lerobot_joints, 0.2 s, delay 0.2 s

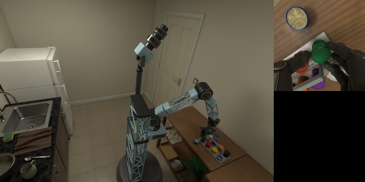R joints 21 41 12 109 -15 31 -58, 680 -123 70, 1 0 -100, 50 87 0, 53, tips 0 -34 175, 30 24 178, 0 42 179, -30 22 176. Torso joints 532. Base. Camera -406 -870 1261, 25 81 -53, 96 -25 7
{"j1.pos": 20.7, "j2.pos": 41.4, "j3.pos": 12.1, "j4.pos": 108.8, "j5.pos": -15.3, "j6.pos": 30.9, "j7.pos": -58.4, "grip.pos": 35, "thumb_x.pos": 0.0, "thumb_y.pos": -33.6, "thumb_z.pos": 175.1, "index_x.pos": 30.3, "index_y.pos": 24.2, "index_z.pos": 178.0, "middle_x.pos": 0.0, "middle_y.pos": 42.4, "middle_z.pos": 178.9, "ring_x.pos": -30.3, "ring_y.pos": 22.4, "ring_z.pos": 176.4, "t1.pos": 532.2, "forward.pos": 0.0, "left.pos": 0.0, "turn_left.pos": 0.0}

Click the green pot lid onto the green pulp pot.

{"j1.pos": 20.3, "j2.pos": 41.3, "j3.pos": 11.9, "j4.pos": 109.0, "j5.pos": -15.4, "j6.pos": 31.1, "j7.pos": -58.0, "grip.pos": 40, "thumb_x.pos": 0.0, "thumb_y.pos": -39.1, "thumb_z.pos": 175.1, "index_x.pos": 30.3, "index_y.pos": 30.9, "index_z.pos": 177.5, "middle_x.pos": 0.0, "middle_y.pos": 47.8, "middle_z.pos": 178.4, "ring_x.pos": -30.3, "ring_y.pos": 29.8, "ring_z.pos": 177.0, "t1.pos": 532.1, "forward.pos": 0.0, "left.pos": 0.0, "turn_left.pos": 0.0}
